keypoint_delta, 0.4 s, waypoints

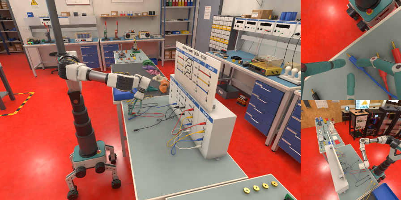R -168 771 1179, -42 85 -32, 68 53 51, 23, tips 0 -18 200, 15 9 199, -16 9 199. Base. Camera 1619, -1 48 88, 100 1 0

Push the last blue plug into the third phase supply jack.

R494533497498498497504503502t500500500i500500500m500501500 B500500500
